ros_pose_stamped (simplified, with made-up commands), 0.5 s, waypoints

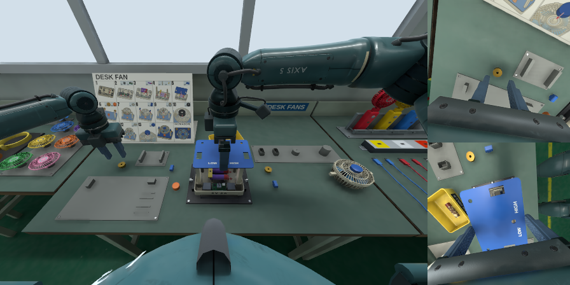R 398 -25 163, -1 -1 -100, -100 0 1, 107. L 468 355 70, 0 0 -100, 16 -99 0, 39. Base. Head 0 42. Camera 113 0 447, 74 0 -67, 0 -100 0
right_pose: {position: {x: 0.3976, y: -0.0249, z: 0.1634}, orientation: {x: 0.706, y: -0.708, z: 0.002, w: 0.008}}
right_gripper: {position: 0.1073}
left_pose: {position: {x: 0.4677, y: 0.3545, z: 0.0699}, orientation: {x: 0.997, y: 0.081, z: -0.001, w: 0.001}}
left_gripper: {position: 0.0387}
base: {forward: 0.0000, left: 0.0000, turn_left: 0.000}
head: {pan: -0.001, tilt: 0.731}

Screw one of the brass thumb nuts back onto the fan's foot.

right_pose: {position: {x: 0.3978, y: -0.0175, z: 0.1531}, orientation: {x: 0.706, y: -0.708, z: 0.001, w: 0.005}}
right_gripper: {position: 0.0965}
left_pose: {position: {x: 0.4691, y: 0.3591, z: 0.0584}, orientation: {x: 0.996, y: 0.085, z: 0.000, w: -0.003}}
base: {forward: -0.0001, left: 0.0000, turn_left: 0.000}
head: {pan: -0.001, tilt: 0.730}
